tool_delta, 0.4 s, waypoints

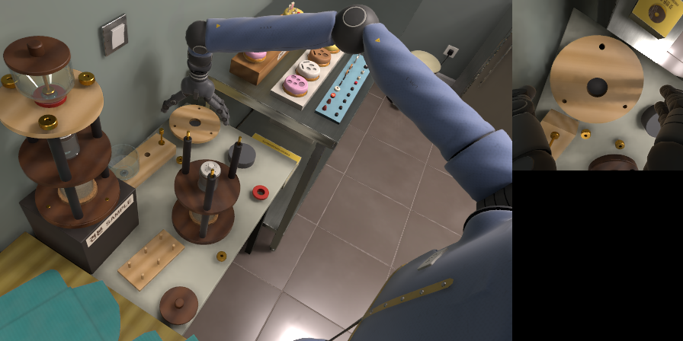R -35 1003 1027, 1 100 0, 100 -1 -5, 152, tips 0 -112 163, 15 111 165, -15 110 164. Camera 1816, 14 77 62, 98 -18 0

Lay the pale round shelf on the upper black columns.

R499499517500500500500t500500500i500500500m500500500
